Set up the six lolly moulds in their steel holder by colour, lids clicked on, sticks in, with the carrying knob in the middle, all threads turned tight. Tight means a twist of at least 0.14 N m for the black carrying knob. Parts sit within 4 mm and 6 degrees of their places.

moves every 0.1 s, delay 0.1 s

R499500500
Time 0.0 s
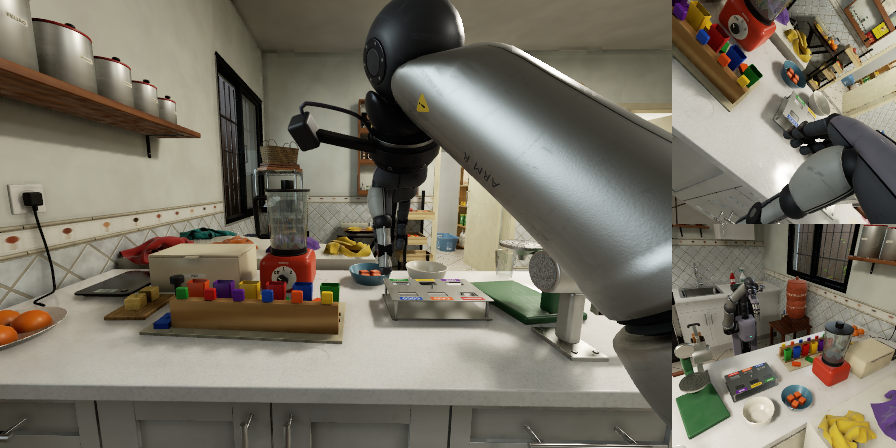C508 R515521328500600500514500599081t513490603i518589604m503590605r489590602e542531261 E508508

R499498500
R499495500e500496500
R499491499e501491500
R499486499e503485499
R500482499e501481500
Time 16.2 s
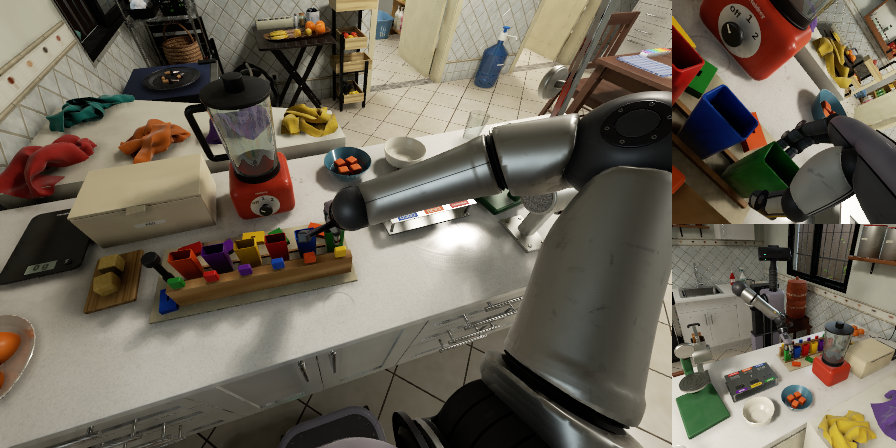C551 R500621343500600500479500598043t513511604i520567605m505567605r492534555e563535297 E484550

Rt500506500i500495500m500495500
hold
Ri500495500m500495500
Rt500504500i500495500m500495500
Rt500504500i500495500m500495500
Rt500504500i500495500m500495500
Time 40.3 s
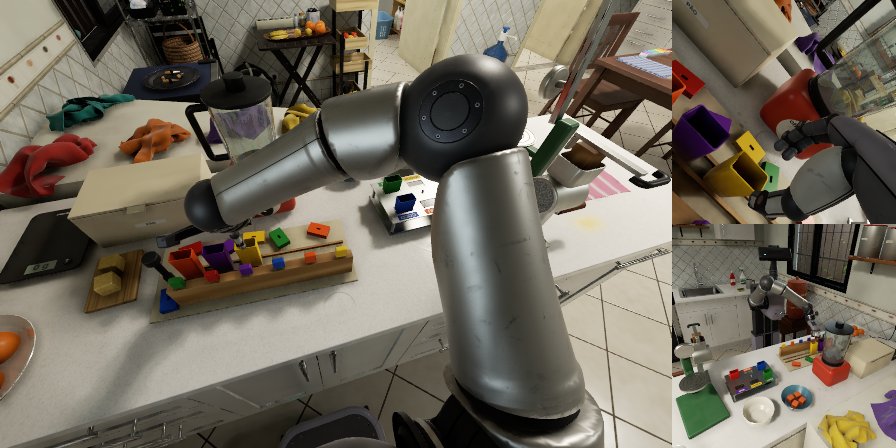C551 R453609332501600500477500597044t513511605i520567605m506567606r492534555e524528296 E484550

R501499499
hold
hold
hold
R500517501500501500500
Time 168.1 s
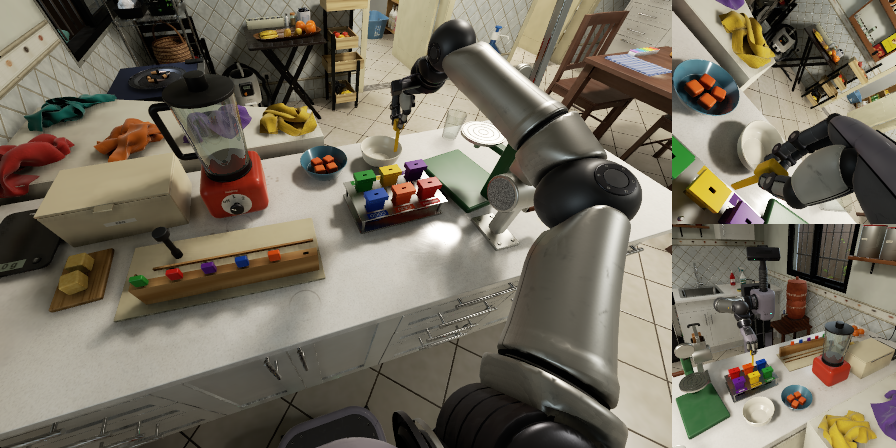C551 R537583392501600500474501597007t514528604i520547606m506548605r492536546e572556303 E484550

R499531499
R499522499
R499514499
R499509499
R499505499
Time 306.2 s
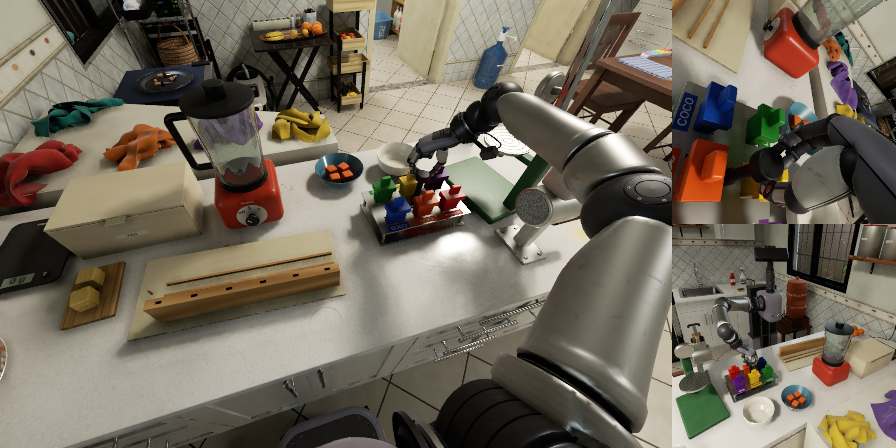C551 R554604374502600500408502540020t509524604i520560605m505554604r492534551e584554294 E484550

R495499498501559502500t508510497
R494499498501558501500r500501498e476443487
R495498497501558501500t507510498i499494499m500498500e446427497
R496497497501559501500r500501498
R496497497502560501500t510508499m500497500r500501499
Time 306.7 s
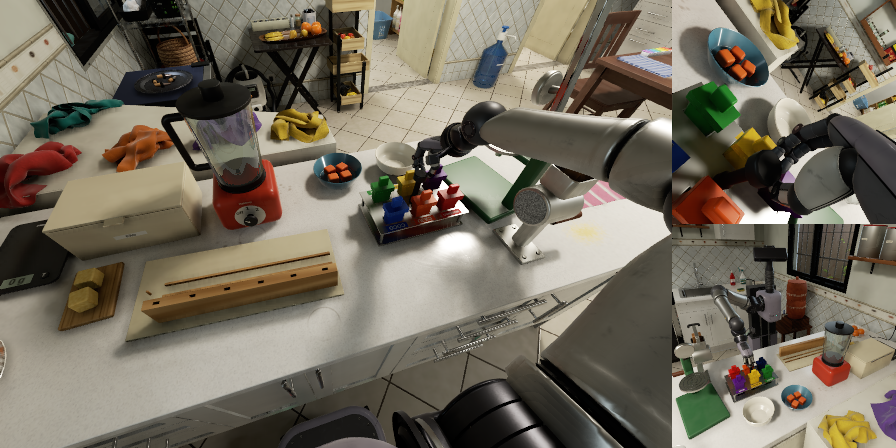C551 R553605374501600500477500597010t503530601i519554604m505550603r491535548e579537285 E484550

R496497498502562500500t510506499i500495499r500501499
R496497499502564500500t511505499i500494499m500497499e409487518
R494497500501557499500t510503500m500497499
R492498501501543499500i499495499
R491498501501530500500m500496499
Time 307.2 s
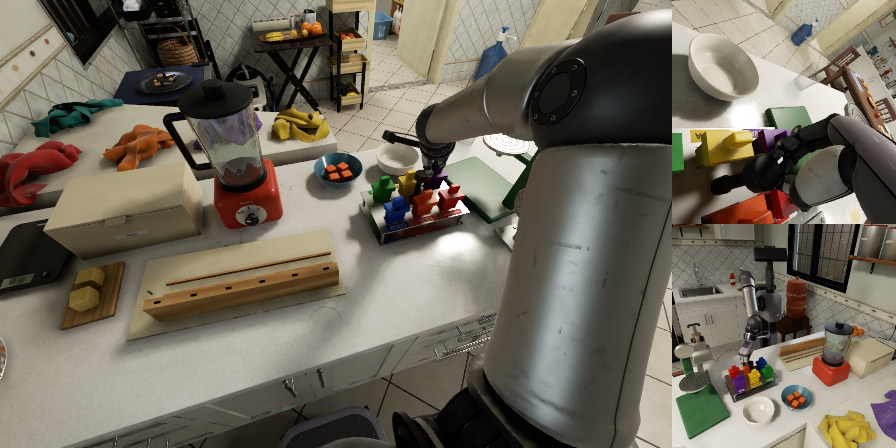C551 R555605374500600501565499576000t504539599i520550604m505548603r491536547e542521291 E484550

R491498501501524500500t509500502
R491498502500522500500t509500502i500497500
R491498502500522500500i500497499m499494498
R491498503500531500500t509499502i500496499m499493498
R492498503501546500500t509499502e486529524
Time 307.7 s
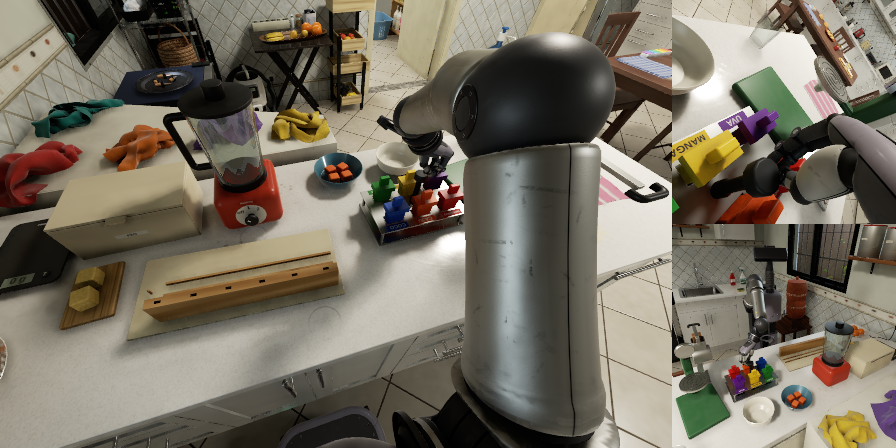C551 R555605373500600501590499543000t504543598i519548604m506549605r491536547e532525295 E484550

R490499503501544500500
R490499503501528500500t509499502i500497500m500491497
hold
hold
Rt509498502i499497499m499489496
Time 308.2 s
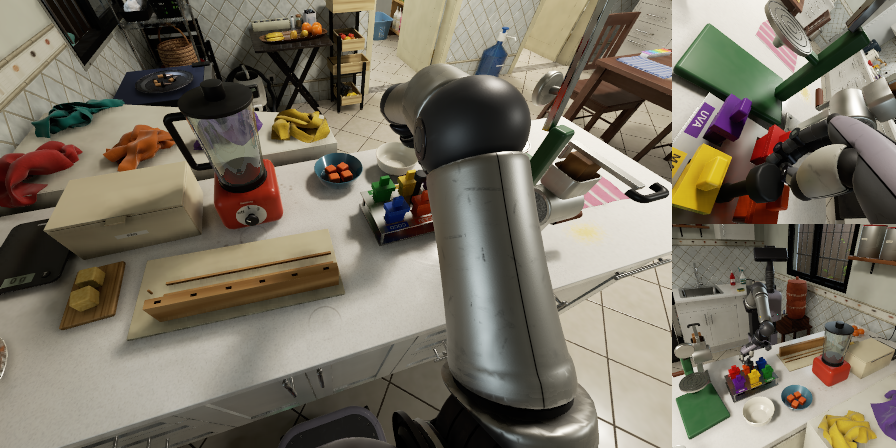C551 R555605373501600501600499495000t505547598i520546604m506550606r491536547e529534303 E484550

R497500501500500500500
hold
hold
Ri500497499
hold
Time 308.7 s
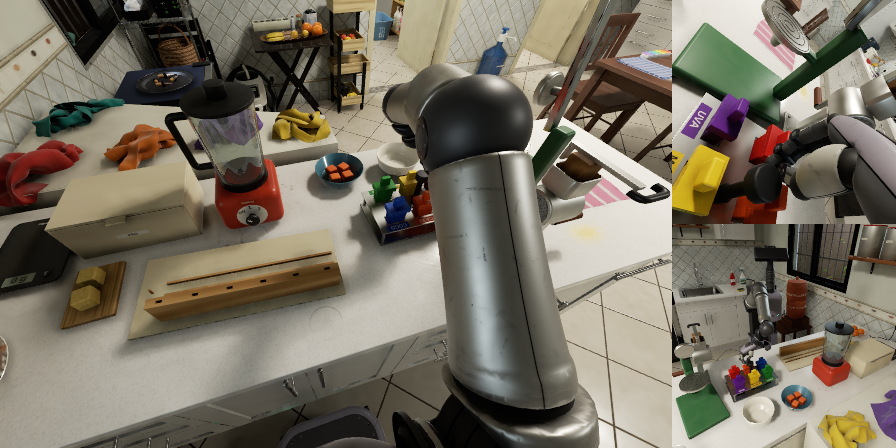C551 R556605373501600501600499494000t506545599i519545604m506549607r491536547e530534302 E484550

R499500501500500500500
Rt508500501
R498500501
Rm499490495
R499500500t507501500m499491496
hold
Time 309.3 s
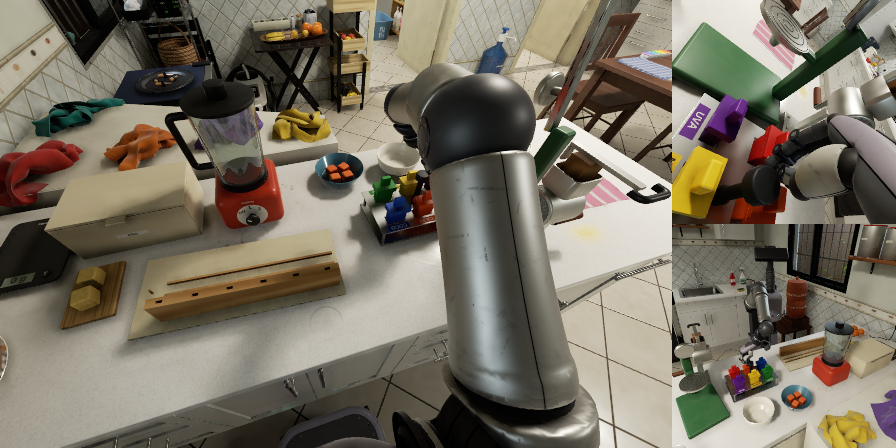C551 R557604372501600501600499494000t507544599i519543603m506548606r491536547e530533302 E484550

hold
Rt506501499
Rm498492496
Rt506499500i500501501m498494497
Rt505489503i501508502m499502499r500499503
Rt504477504i501516502m500513500r500500505
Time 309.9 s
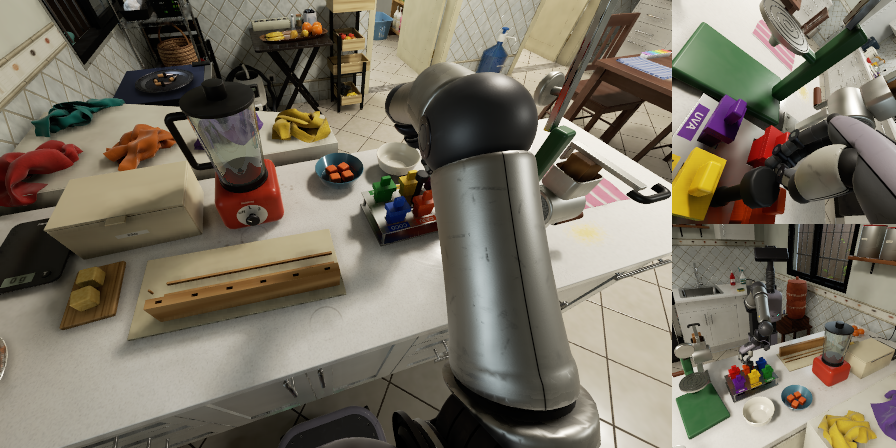C551 R557604372501600501600499494000t508543599i519543603m505548606r491536547e531533302 E484550

Rt503472504i501518501m501515500r500498508
Rt504470505i500514501m500514500r500498506
R493500502t505469505m500507500r500499504
Rt505468505
Rt506465504
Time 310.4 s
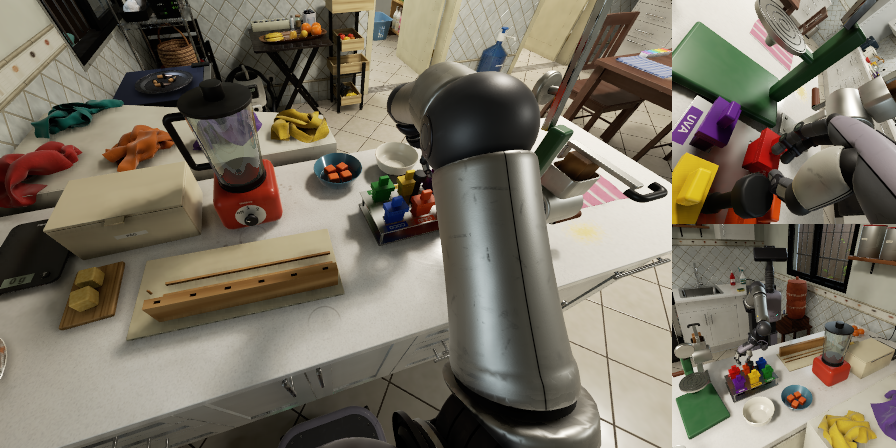C551 R558604372501600501600499494017t511533600i520562606m505564606r492534555e530533302 E484550

Rt506463504
Rt507463503m500499499
R484502506500489500500t507462502
R478503509500470500500t507460501
R475503510499452500500t508458500
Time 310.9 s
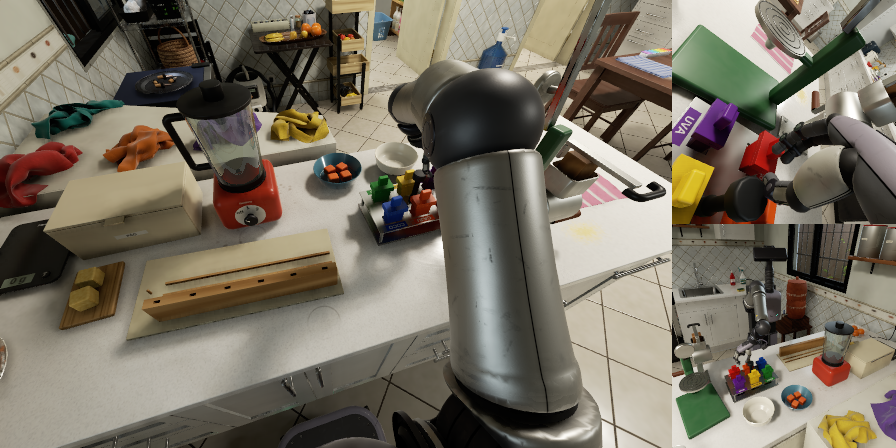C551 R558604372502600501600498500021t512529602i520563606m505563605r492534556e529532302 E484550

R477503508499442500500t508455499e517474477
R482503505499440500500t508456497e529476478
R488503502499439500500t508465495e541482479
R495500501500440499500t506491497e554489481
R500500499500440499500t496521503
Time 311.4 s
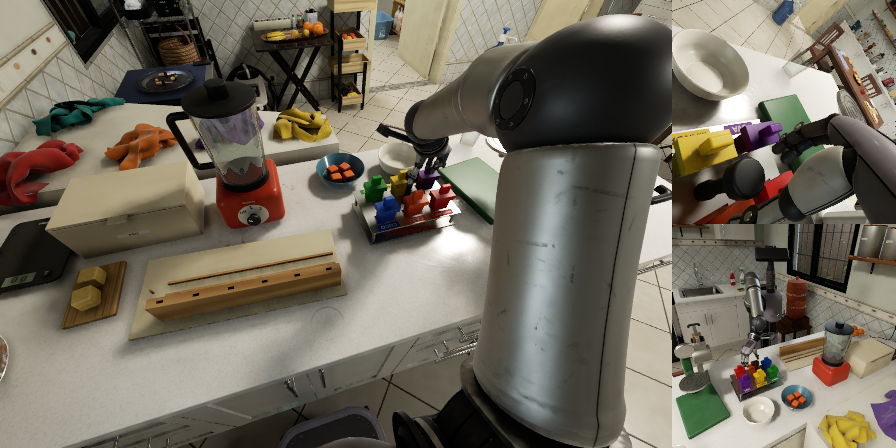C551 R554604374501600501564499577064t520486601i520563606m505563605r492534556e541522291 E484550

R500499499500441500500t493528504
R499499499500443500500t493525502
R498499500500444499500t497514500
R498499500500444499500
R499499499500443499500
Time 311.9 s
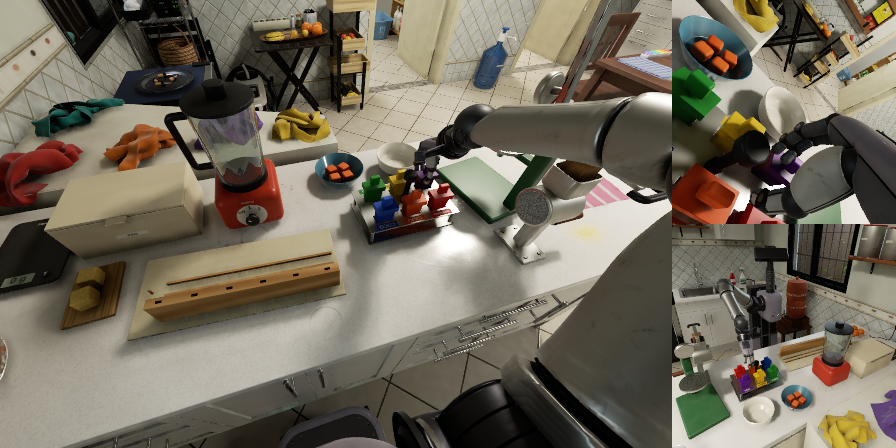C551 R553604374501600500479500598036t513514605i520563606m505563605r492534556e576532285 E484550

R501499499500442500500
R501499498500441500500
R499499499500440500500
R497499497500440500500
R495499495500442500500i502495499
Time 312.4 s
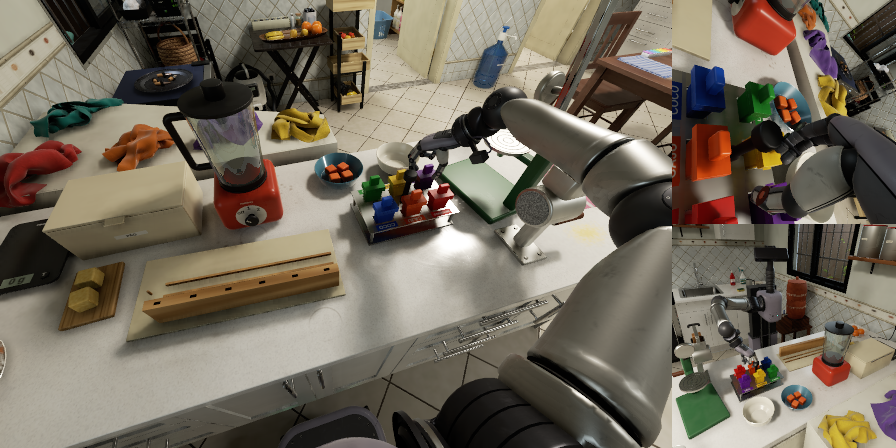C551 R554604374501600501411501545037t513515605i517566606m505563605r492534556e586553290 E484550

R494499492500446499500i504494499
R494500490500462499500i506494499
R495502489499479498500
Ri507501501
Ri507504502
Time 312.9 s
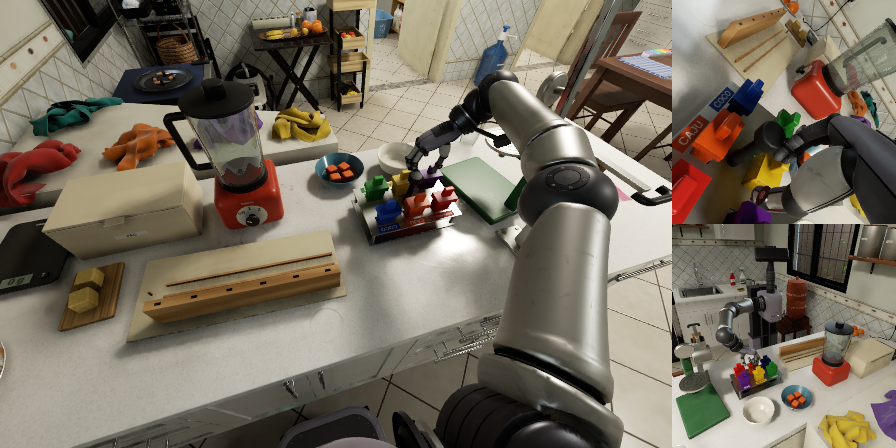C551 R554603374499600502401499489031t513515605i516556603m505563605r492534556e571559304 E484550

Ri507506502
Rt500505500i504502502m500496500
Rt500506500i502500502m500495500
Rt500507500
Rt500506499i502499501m500495500
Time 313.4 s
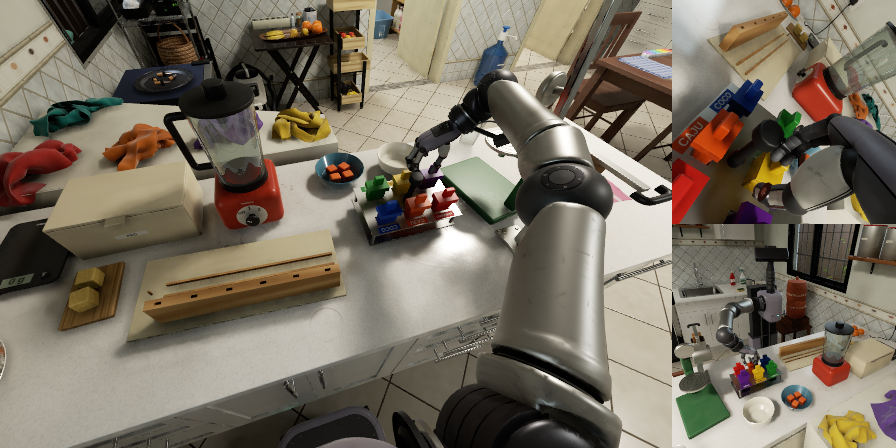C551 R553603374499600502401499488024t513519605i518553604m505559605r492534556e570559305 E484550

Rt499506500i502498501m500495500
Rt499505500m500495500
Rt500504500i502498501m500495500
Rt500505500i503497500m500495500
Rt500505500i502497500m500495500
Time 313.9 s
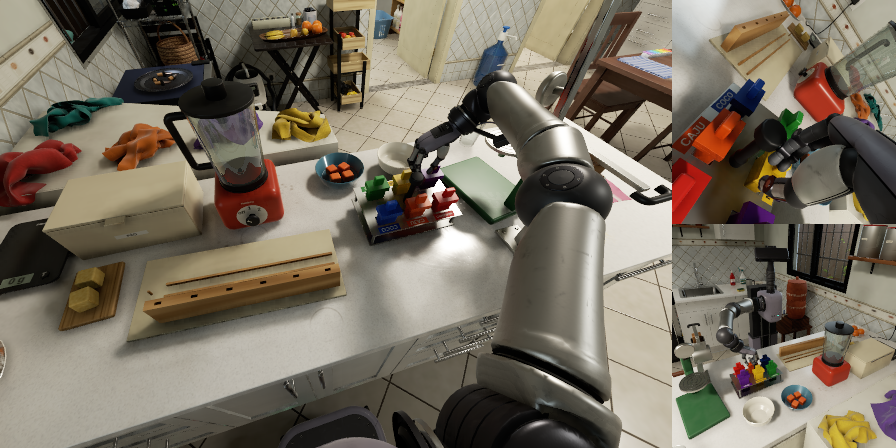C551 R553603374499600501401499488011t513527605i518550605m505552605r492534556e569559305 E484550

Rt500505500i502496500m500495500
Rt500505500m500495500
Rt500506500i502497501m500495500
R499501495500502499500t500505500i502498501m500495500
R497500496500518499500t500505498i501500500m501500500
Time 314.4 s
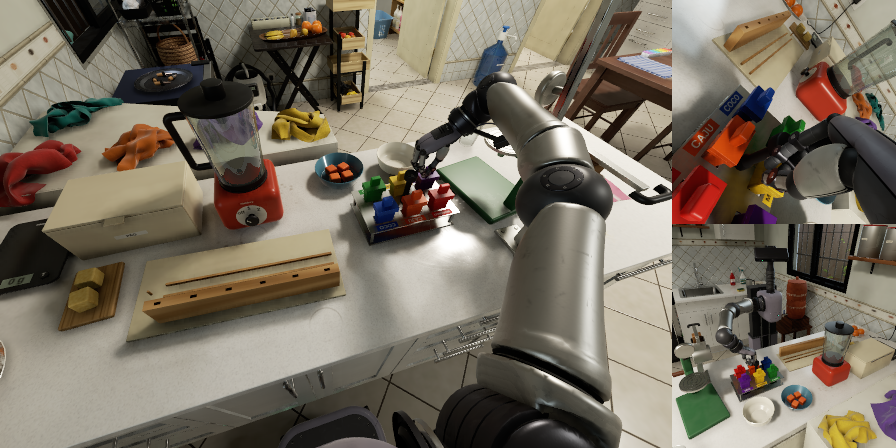C551 R554604373500600501401500488000t513533605i520544606m504541604r492534556e569560305 E484550

R497500499501537499500t501511496i499495498m500498499r500500498
R498500500501552499500t500508498m500499500e548484458
R498500499501560500500t500506499i499497500m500499500r500500497
R498499499501562501500
R497498499501561501500t500504498i499498499r500500498e518479469
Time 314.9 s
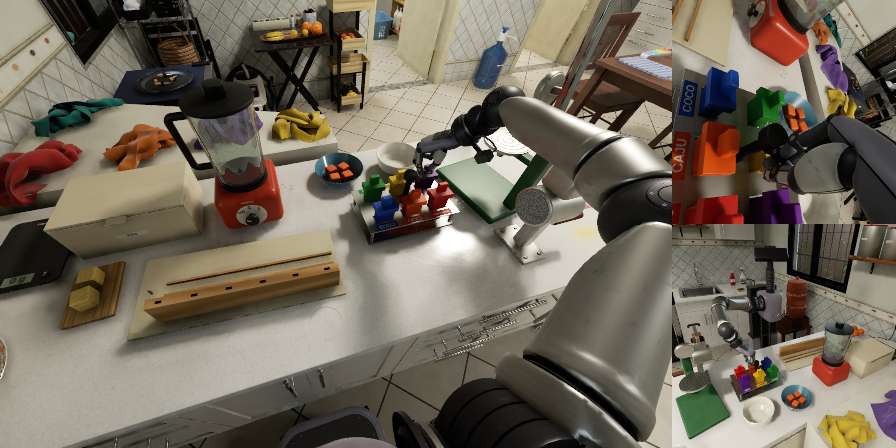C551 R554605374502600500414502552000t513536605i520543606m505542605r492534553e584554293 E484550

R496498499501558501500t500503499r500500499
R496499500501555501500r500500501e471443489
R498499500501554501500t500505498i499497499r500500501e442428498
R501499499501556501500
R502498499502558501500t500505498r500500499
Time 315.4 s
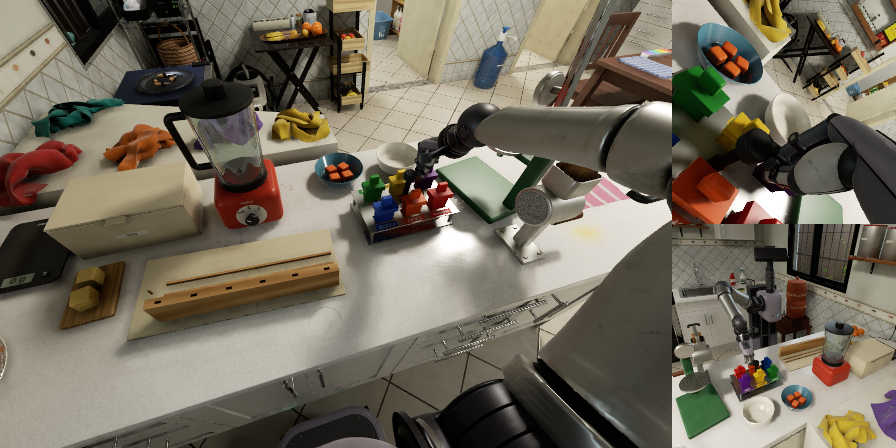C551 R553605374501600500485500599000t513536605i520543605m505542605r492534553e579535285 E484550

R502498500502561501500t500506498m500498499
R501498500502564500500
R499499500501566500500r500500499e424509520
R498499500501567500500
R498500499501566501500
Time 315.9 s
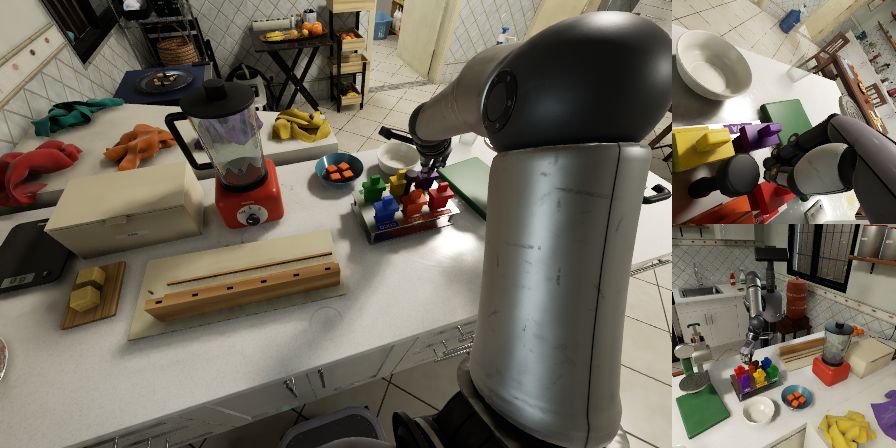C551 R555604374501600501580499560000t513536605i520542605m505542605r492534551e533523293 E484550

R498500498501566501500
R497500498500551500500
R497500498500529500500
hold
hold
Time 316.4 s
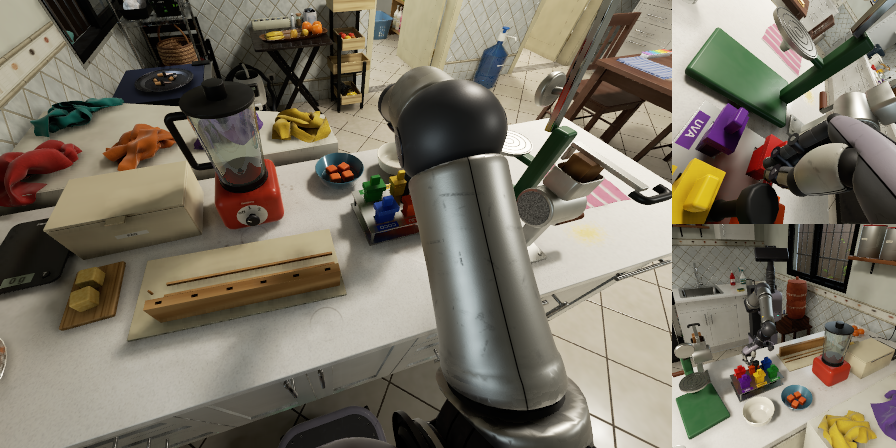C551 R554605374501600501600499497000t513536605i520542605m505542605r492534551e526534301 E484550

hold
hold
Rt501505498i500497499
hold
hold
hold
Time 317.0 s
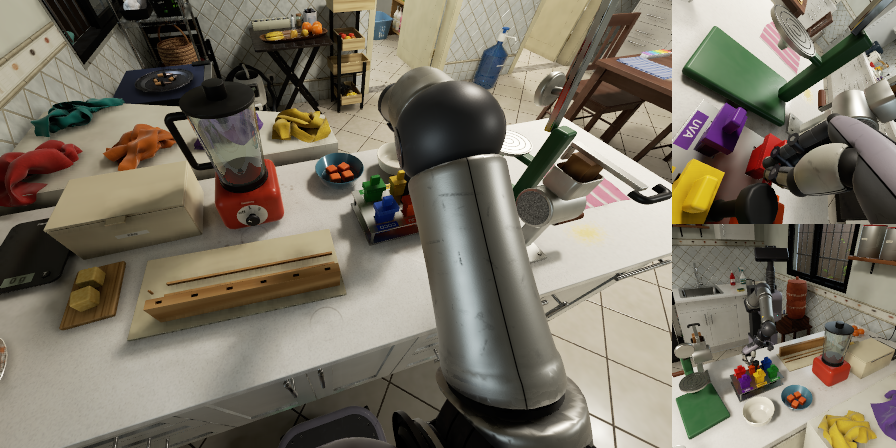C551 R554605374501600501600499497000t513536604i521542605m505542605r492534551e526535302 E484550

R504488499t500502499i499500500m500501500
R508479499500499500500t500490501i501510502m500513502r500500502e509491495
R506477498500492500500t500477500i501523501m501523501r500500504e509486491
R500483498500485500500t500473500i502526500m500524500e506483488
R495488498500480500500i500519499m500519499e503482486
R493489499500478499500i498511498e503483485
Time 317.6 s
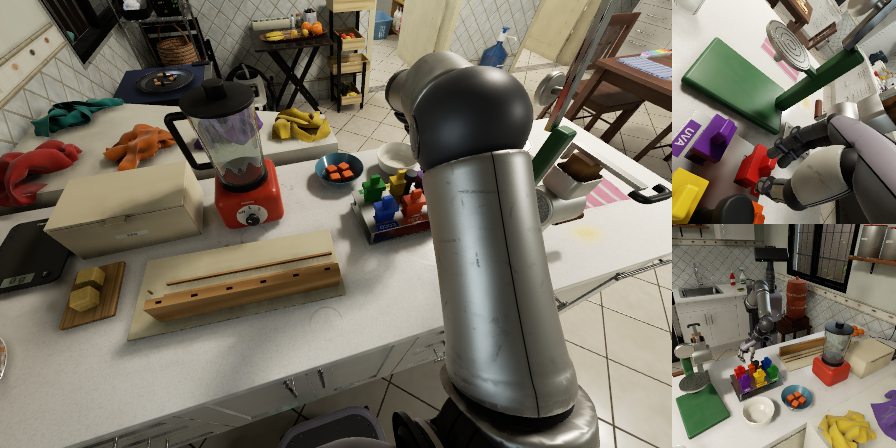C551 R556598374500600501600500505029t513519605i522560607m506561606r492534554e528530299 E484550

R493490499500477499500i498504499
R494491499500477500500
R494491498500478500500
R493492498500478500500
R493493499499478500500
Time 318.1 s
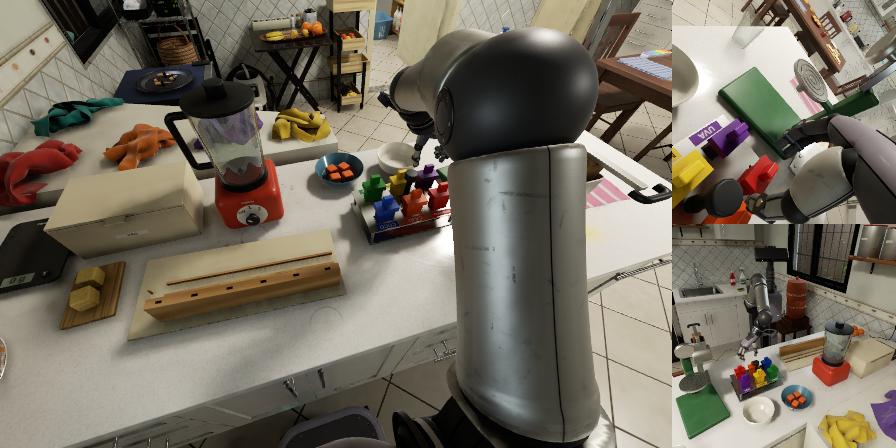C551 R554594374501600501592499539050t513508604i520570605m506571605r492534555e530523292 E484550

R493495499499477500500
R494497499500478500500
R494498499500478500500
R493498499500478500500
R493498499500477500500
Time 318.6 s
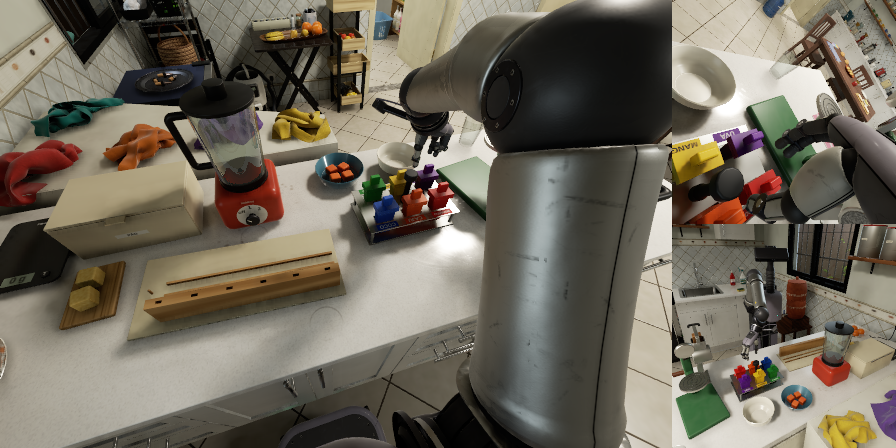C551 R551592374501600500573499569050t513508604i520570605m506571605r492534555e536518287 E484550

R493498499500477500500
R493499499500478500500e527497494
R493499499500478500500
R494498499500478500500
R494499499500478500500
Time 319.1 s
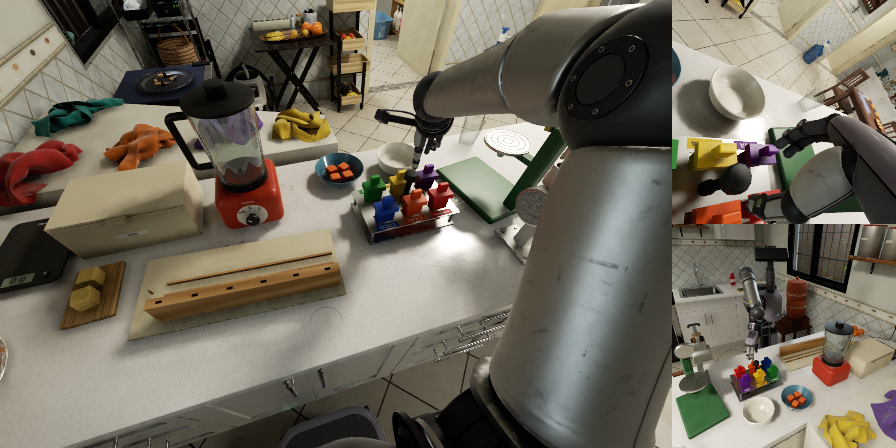C551 R548592374501600500544500590050t513508604i520570605m506571605r492534555e546517284 E484550

R494499499500479500500
R495499499500485500500
hold
hold
hold
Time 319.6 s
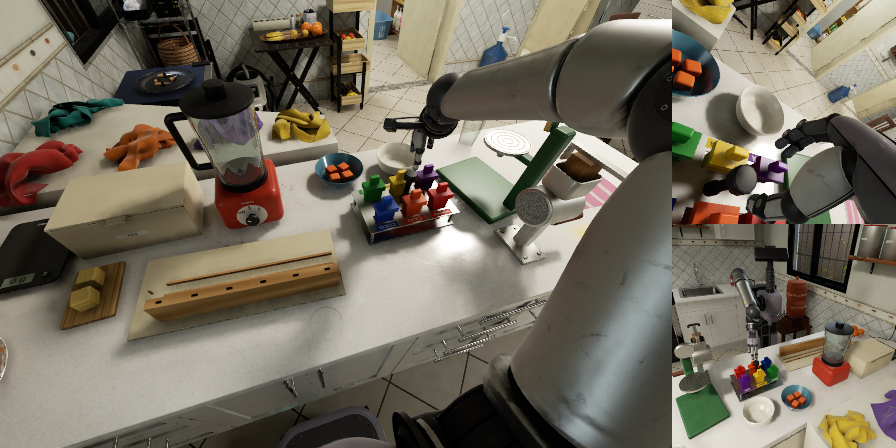C551 R546592374501600500519500598050t513508604i520570605m506571605r492534555e556518283 E484550

hold
R500517499500501501500t500503500i500497500m500497500
R500533499t500506500i500498500m500498500
R499537499t500503500i500498500m500497500
R499527500t500506500i500498500
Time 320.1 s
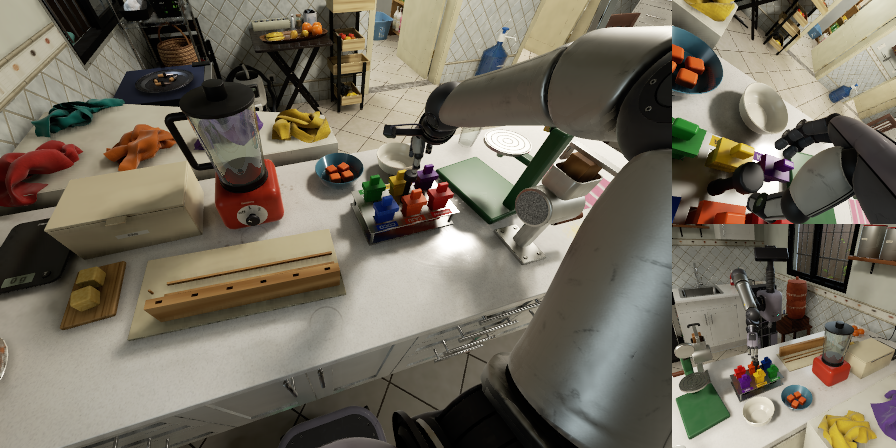C551 R546598374500600500519500598046t513510604i520569605m506569605r492534555e555519285 E484550

R499514499t500499500i500499500
hold
hold
hold
hold
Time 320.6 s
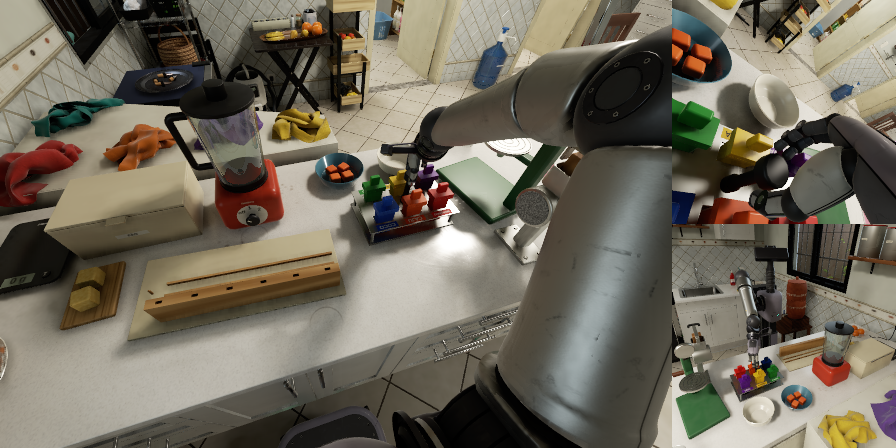C551 R546605373500600500519500598044t513511604i520567605m506568605r492534555e552521288 E484550

Rt500504500i500496500m500496500
Rt500505500i500495500m500495500
Ri500495500m500495500
Rt500504500i500495500m500495500
Rt500504500i500495500m500495500
Ri500495500m500495500
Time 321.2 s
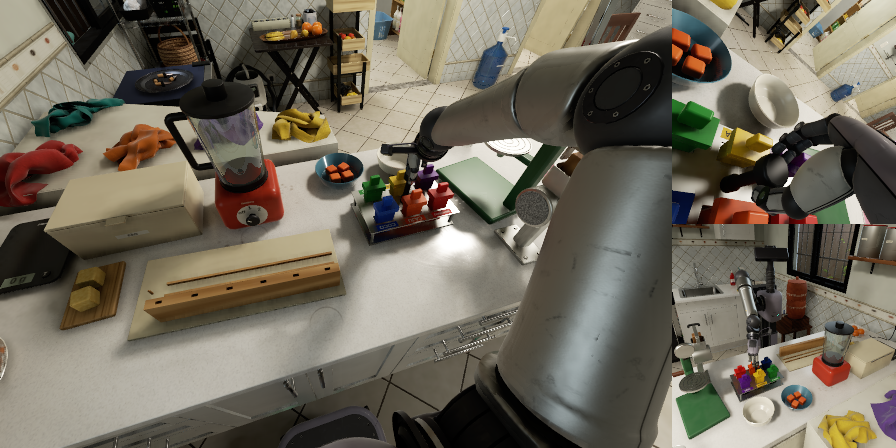C551 R546605373500600500519500598031t513517604i520560605m505561605r492534555e552521288 E484550

Rt500504500i500495500m500495500
Rt500504500i500495500m500495500
Rt499500500i500499500m500499500
Rt500508498i499496499m500496498r500500499
Rt501517495i499492497m499493496r500500498
Rt502523493i499489497m499490496
R499499499500501500500r500500498
R499499499500505500500i498488497m500489497r500500498
R499499500500509500500m500489496r500500498
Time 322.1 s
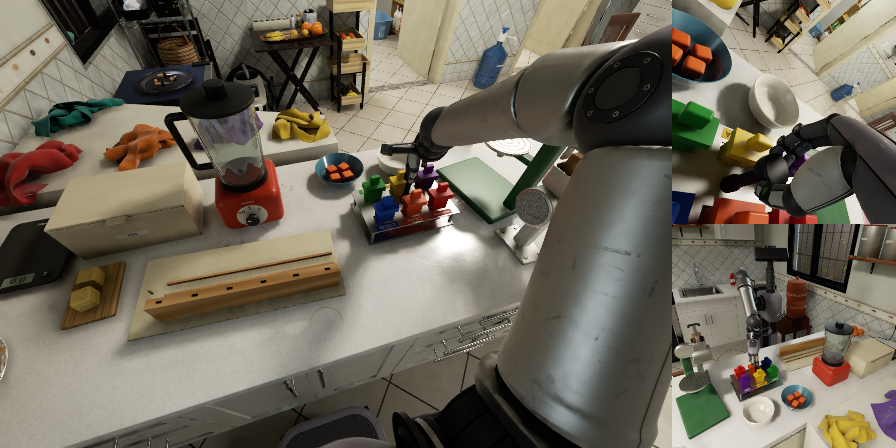C551 R546605373500600500520500598024t513520604i520557605m505557605r492534553e551520288 E484550

R499499499500511500500r500500498
R499499499500512500500r500500498
R500499499500513500500
R500499499500513500500t506522494r500500498e485501502
hold
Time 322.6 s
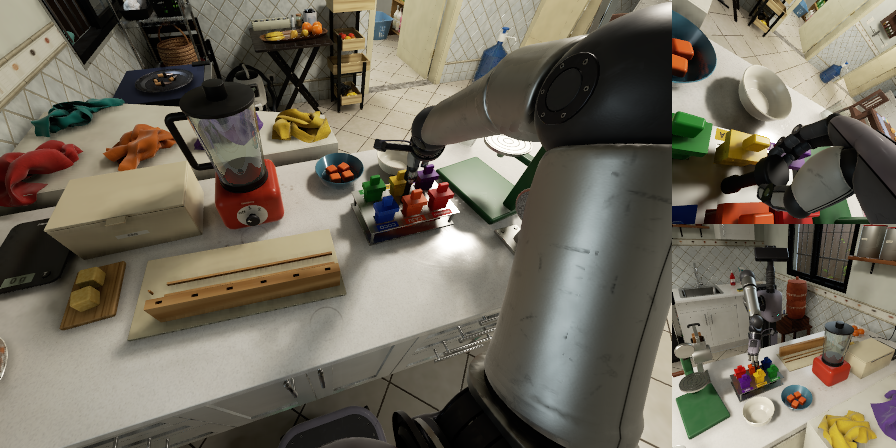C551 R546605374499600500537500593023t509520604i520555605m505557605r492534550e542520289 E484550

hold
Rt509523493i498490497r500501498
hold
hold
R500499498500505499500t510525492i498489496m499488495r500501499
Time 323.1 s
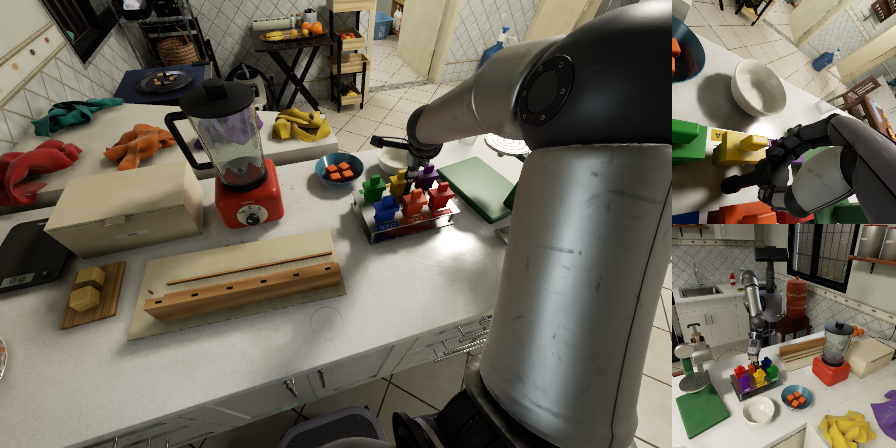C551 R546605374499600500541500591023t509520604i520555605m505557605r492535548e542520289 E484550

R500499498500509500500m499487495
R500499499500509500500t511525491
R500499499i498488496
Rt512525491
hold
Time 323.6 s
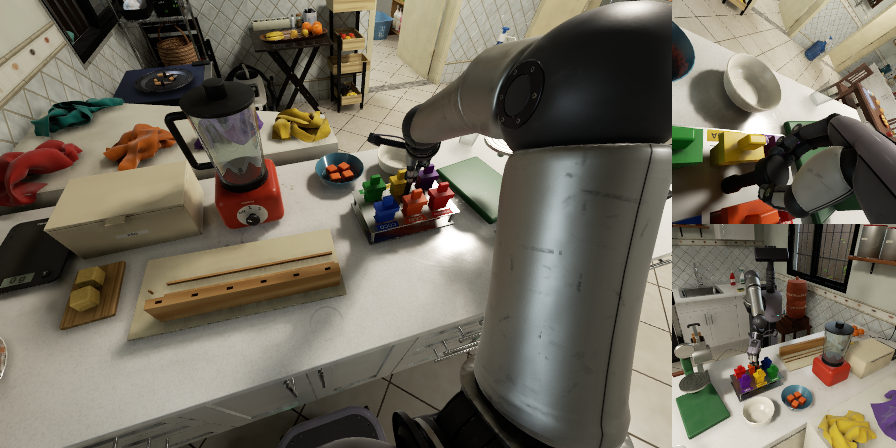C551 R546605374499600500549500587022t509521604i521555605m505556605r492536547e539520289 E484550

hold
R500497499t506513497i498494498m500494498
R500496499t499500500i499500500m500500501
R500494499t500499500i500501500m500502500
R500489498t500498500i500503500m500503500
